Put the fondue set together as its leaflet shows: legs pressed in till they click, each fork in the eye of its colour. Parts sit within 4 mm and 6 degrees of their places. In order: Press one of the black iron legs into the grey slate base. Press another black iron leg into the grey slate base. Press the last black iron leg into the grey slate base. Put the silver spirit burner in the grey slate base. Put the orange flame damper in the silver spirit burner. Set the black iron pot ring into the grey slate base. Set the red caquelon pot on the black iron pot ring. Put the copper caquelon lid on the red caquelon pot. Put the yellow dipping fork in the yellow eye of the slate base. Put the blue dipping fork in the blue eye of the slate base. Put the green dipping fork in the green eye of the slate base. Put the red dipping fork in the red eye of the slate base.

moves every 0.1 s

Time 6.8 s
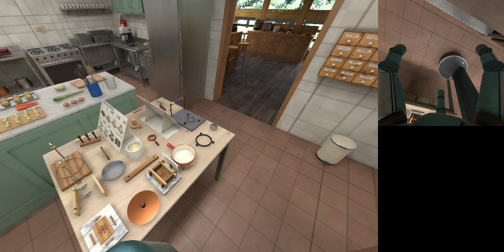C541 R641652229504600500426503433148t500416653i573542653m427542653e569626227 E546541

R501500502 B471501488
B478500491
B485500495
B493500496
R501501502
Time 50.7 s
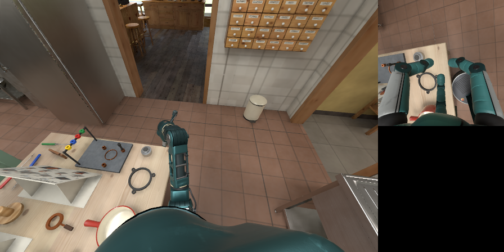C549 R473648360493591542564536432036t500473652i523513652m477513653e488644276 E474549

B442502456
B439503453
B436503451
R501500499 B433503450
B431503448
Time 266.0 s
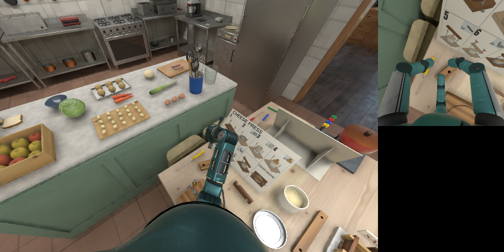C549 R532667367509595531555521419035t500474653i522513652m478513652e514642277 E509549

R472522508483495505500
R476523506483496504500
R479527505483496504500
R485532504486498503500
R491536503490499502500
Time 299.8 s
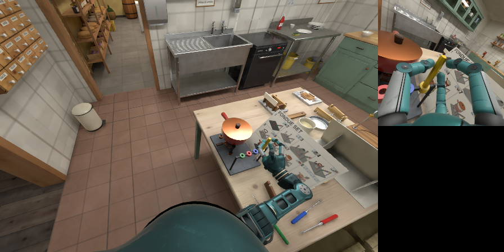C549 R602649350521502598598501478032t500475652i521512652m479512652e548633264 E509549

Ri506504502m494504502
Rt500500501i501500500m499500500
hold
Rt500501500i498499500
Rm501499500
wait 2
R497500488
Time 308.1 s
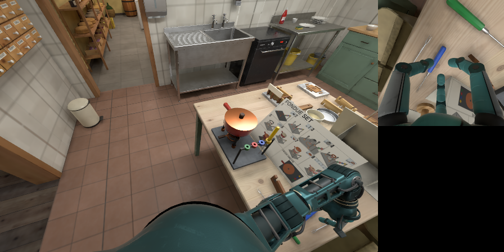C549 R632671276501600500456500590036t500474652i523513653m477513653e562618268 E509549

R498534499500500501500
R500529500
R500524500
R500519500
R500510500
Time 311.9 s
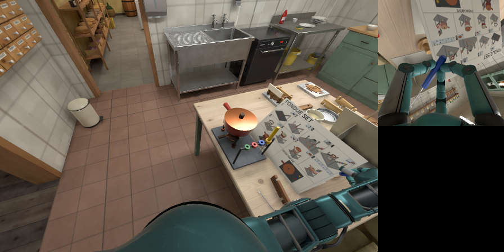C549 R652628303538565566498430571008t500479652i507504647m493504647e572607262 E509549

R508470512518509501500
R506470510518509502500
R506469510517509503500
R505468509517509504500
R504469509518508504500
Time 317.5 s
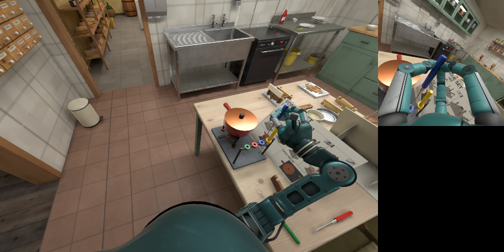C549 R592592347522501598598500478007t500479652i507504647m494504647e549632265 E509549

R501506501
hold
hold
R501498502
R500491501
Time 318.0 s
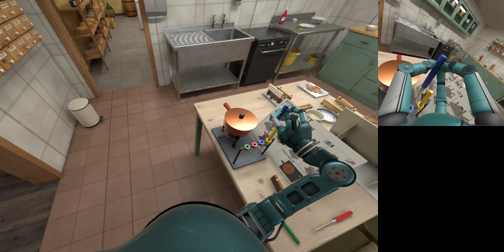C549 R592592347522501598598500478007t500479652i506504647m494504647e549632265 E509549

R496483502
R492479502
R490480501
R491483501
R494488501
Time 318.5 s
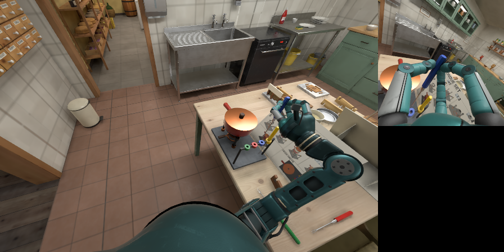C549 R588583347522502598598500478007t500479652i506504647m494504647e551629267 E509549

R497493501
R499497501
hold
hold
hold
hold
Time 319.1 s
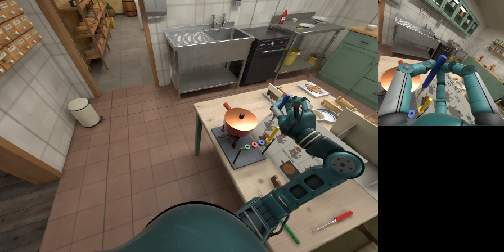C549 R587581348522502598598500478007t500479652i506504647m494504647e552628268 E509549

R504506499
R508512498
R509515498
R509515498
R506517499
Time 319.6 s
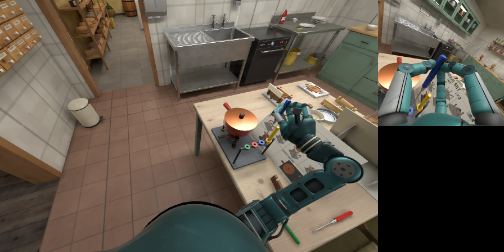C549 R591587347522502598598500478007t500479652i506504647m494504647e551630266 E509549

R502518500
R499515500
R499512500
hold
R500502500
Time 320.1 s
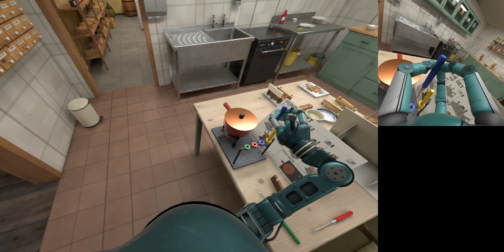C549 R591594347522502598598500478007t500479652i506504647m494504647e548632265 E509549

hold
hold
R500508500
R500519500
R500534500
R501545500
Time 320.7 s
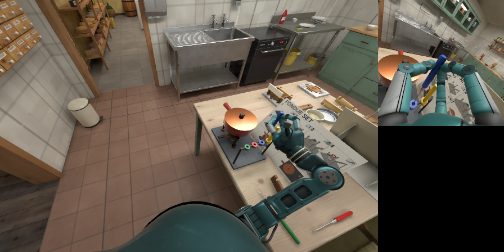C549 R591604347522502598598500478007t500479652i506504647m494504647e545635263 E509549

R500552500
R500551499
R500538499
R500525500
R500518500
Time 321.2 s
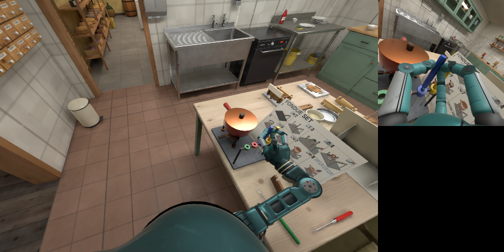C549 R592623347522501598598500478007t500479652i506504647m494504647e538639260 E509549

R500516500
R500510500
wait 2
Ri483490487
Rt500519491i490494493m510494493
Rt500506497i504503501m496502501
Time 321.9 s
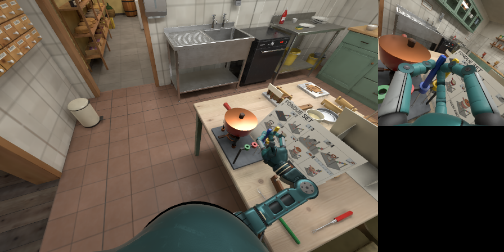C549 R592627347522501598598500478007t500479652i506504647m494504647e538640260 E509549

Rt500496500i515509505m485509505
Rt500495501i517510506m483510506
Rt500495501i516509505m484509505
Rt500498501i506504502m494504502
Ri501501500m499500500
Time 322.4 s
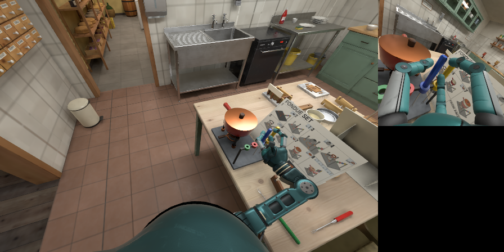C549 R592628347522502598598500478039t500473653i524514653m476514653e538640260 E509549

hold
R500500500i499499500
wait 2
R498500488
R495499475
R494500466499500501500
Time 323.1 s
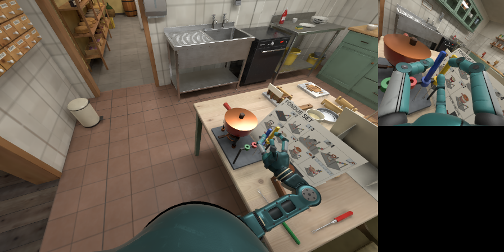C549 R590628340522502598598500478037t500473653i523513653m477514653e536641257 E509549

R495503464497501502500
R500510466493503505500
R506517471488505508500
R511521478486507510500
R513522484486508510500
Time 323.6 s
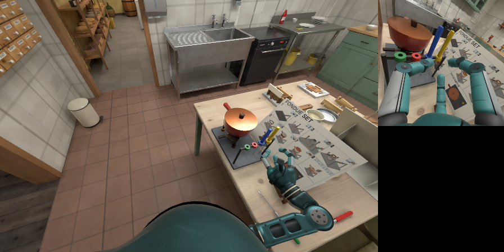C549 R592634325527519594595507471037t500473653i523513653m477514653e532644250 E509549

R514520487486509510500
R513518487486509511500
R512517487487510511500
R512516487487511511500
R511516486488511511500
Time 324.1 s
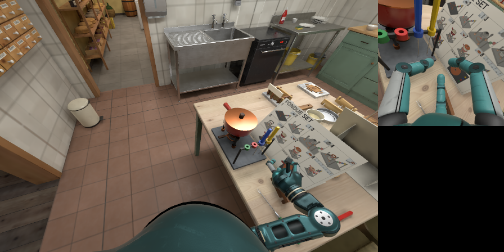C549 R600646317536550579585517450037t500473653i523513653m477514653e533644250 E509549

R510515486488511511500
R510513485489512510500
R509512484489513510500
R508511482490513511500
R508510482490513511500
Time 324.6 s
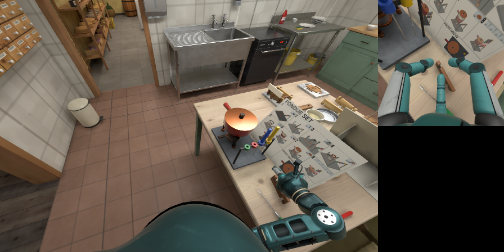C549 R604653308539571559568521429037t500473653i523513653m477514653e534643249 E509549

R507509481491514510500
R506508481491515510500
R505507481492515510500
R506506481493515509500
R505505480493515509500
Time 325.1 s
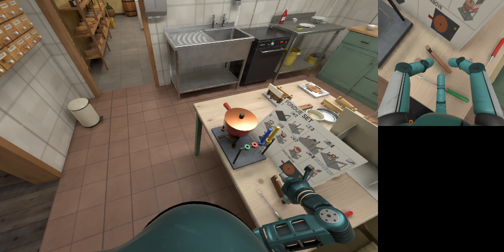C549 R608658297538585536542519411037t500473653i523513653m477514653e536643249 E509549

R503504481493516510500
R502504481494516509500
R502503483495515508500
R501501489497510505500
hold
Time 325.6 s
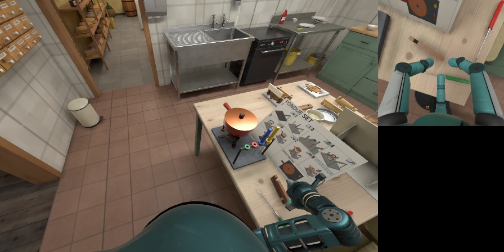C549 R608659288532592521518516403037t500473653i523513653m477514653e537642249 E509549

hold
hold
R500500493498507503500
R500501485496514507500
R501500482496517508500
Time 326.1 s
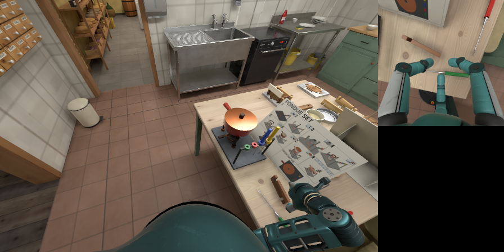C549 R608660284529595513504513401037t500473653i523513653m477514653e537642249 E509549

R500499483497517508500
R500498484497518508500
R499498484497519507500
R498498485498519506500
R498498485499518506500
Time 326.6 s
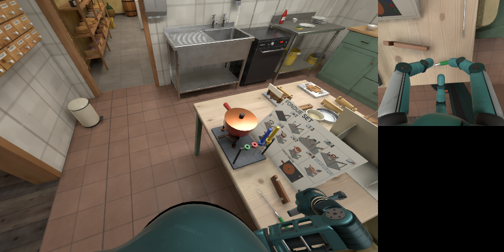C549 R607659276518598502470507405037t500473653i523513653m477514653e538641249 E509549

R498497486499518506500
R498496487499519506500
R498495488499519505500
R499495489500519505500
R499495489500519504500
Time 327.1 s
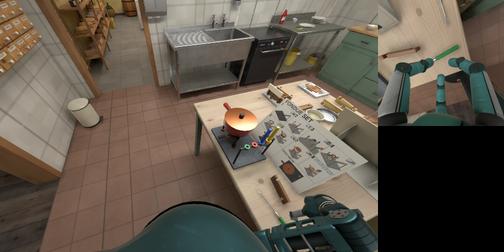C549 R606657269508600497439502421037t500473653i523513653m477514653e540641248 E509549

R499495488500519504500
R499495487501519503500
R500497487502519503500
R501501485502519503500
R502505484502518502500
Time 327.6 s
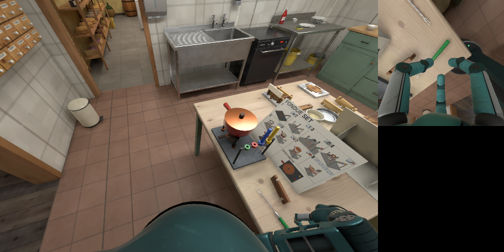C549 R606656262501600499416500446037t500473653i523513653m477514653e541640247 E509549

R502518487501515501500
R502529491501511501500
R500529495500506500500
R500521498
R500514500
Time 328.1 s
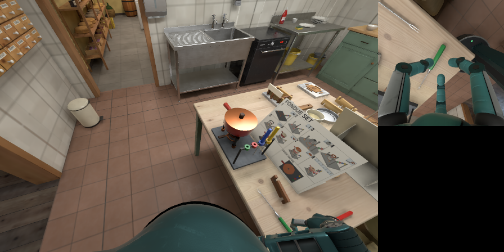C549 R607668258500600500409500459037t500473653i523513653m477514653e534643246 E509549

R500508500
R500504500
R500501500
hold
hold
R500515498501500500500
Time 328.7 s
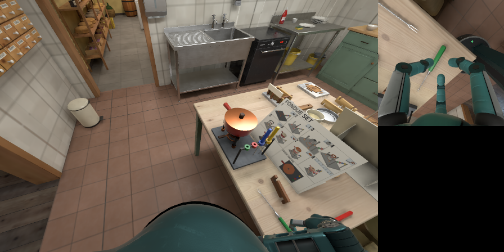C549 R607669258500600500409500458037t500473653i523513653m477514653e533644246 E509549

R501529497
R501533498500499501500
R501529499500499500500
R500524500
R499519500
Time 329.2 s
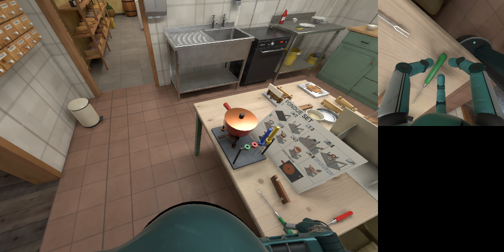C549 R607684257499600500409500458037t500474653i523513653m477514653e529646245 E509549

R499511500
R500504500
hold
Rt500504500i497498500m503498500
Rt500509500i492496500m508496500
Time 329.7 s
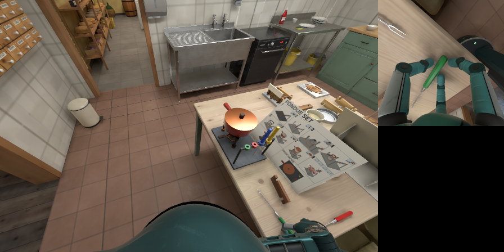C549 R607686257500600500409500458035t500474653i523513653m477513653e528646245 E509549

Rt500506500i491495500m510494500
Rt500506500i495497500m505497500
Rt500502499
Rt500510495i490494494m510494494
Rt500517491i481489488m519489488
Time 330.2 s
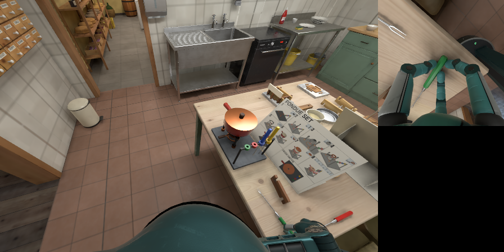C549 R607686258500600500409500458019t500481653i515509652m485509652e528646245 E509549

Rt500519490i480488487m520488487
hold
Rt500521490i485491490m515491490
hold
R500500500
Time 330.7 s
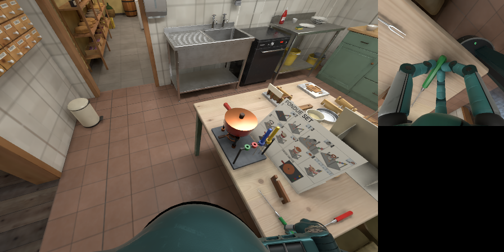C549 R607686257500600501409501458009t500480653i508505648m492505648e528646245 E509549

R500492500
R500482501
R500469503i487493491m513493491
R498460506499499500500
R493455515496498498500t500520490i488493492m512493492
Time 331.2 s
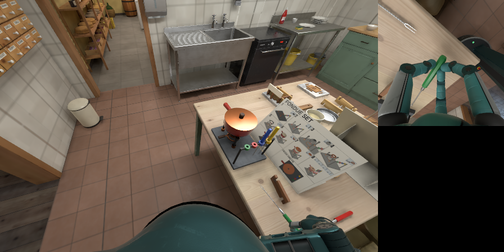C549 R607675259500600500410500457009t500479653i507504648m492504648e531645245 E509549

R489455525494497497500
R486457532491496496500i489494493m511494493
R486459534488495494500
R485462534486494493500
R485465532486493492500
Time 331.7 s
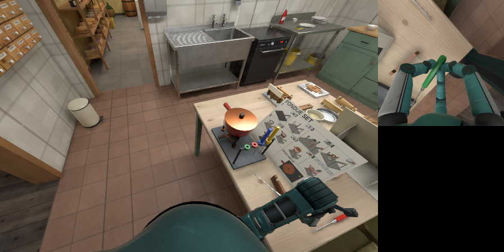C549 R599651275513597480414501449009t500479653i507504648m492504648e535642257 E509549

R486467530486492491500
R487468529486493491500
R487468529486493491500
R487468529486493490500
R487468528486493489500
